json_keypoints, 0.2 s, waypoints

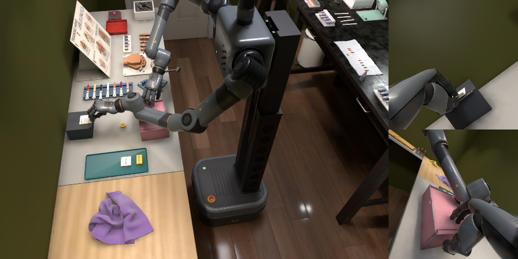R 424 -117 77, 15 22 -96, 52 81 27, 50, tips 17 14 123, 27 80 125, 6 80 124, -16 80 121. L 714 -42 92, 61 -3 -79, -79 3 -61, 0, tips 17 -43 122, 24 -55 124, 6 -55 124, -13 -52 120. Base. Camera 435 1072 1218, -12 -64 -76, -99 17 1
{"right": {"points": [406.1, -143.9, 192.4, 405.3, -145.4, 67.5, 441.9, -89.0, 86.0], "thumb": [17.1, 13.7, 123.3], "index": [26.5, 79.8, 125.0], "middle": [5.6, 80.1, 124.3], "ring": [-15.5, 79.7, 120.9]}, "left": {"points": [641.0, -38.1, 186.8, 706.3, -41.5, 85.7, 722.1, -42.0, 97.9], "thumb": [16.7, -42.7, 122.3], "index": [24.2, -54.6, 124.3], "middle": [5.6, -55.3, 124.3], "ring": [-13.0, -51.9, 120.4]}, "base": [0.0, 0.0, 0.000]}

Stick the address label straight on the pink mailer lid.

{"right": {"points": [407.3, -142.9, 189.0, 404.8, -145.8, 63.9, 442.2, -88.4, 82.0], "thumb": [16.9, 13.7, 124.1], "index": [26.6, 79.7, 125.0], "middle": [5.6, 82.5, 126.3], "ring": [-15.8, 79.9, 120.9]}, "left": {"points": [644.5, -37.8, 209.0, 709.3, -41.4, 107.5, 725.2, -41.9, 119.7], "thumb": [19.9, -63.2, 113.0], "index": [23.2, -39.3, 117.6], "middle": [5.6, -47.9, 120.6], "ring": [-13.1, -47.4, 118.3]}}
